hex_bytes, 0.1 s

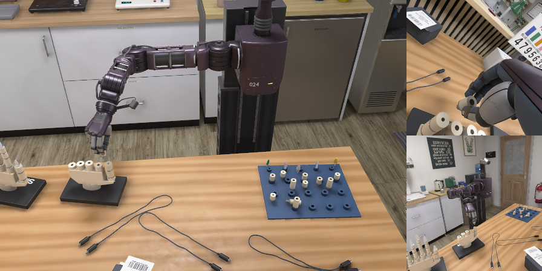R -311 820 931, -6 98 -18, -33 -19 -92, 10, tips 12 29 104, 19 51 105, 5 51 105, -9 36 47, -18 35 43. Base. Camera 1877, 0 63 77, 100 0 0

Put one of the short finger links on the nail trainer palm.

6FB8408348727FD85FFFF800800800800800800800800800800800800800800800800800800
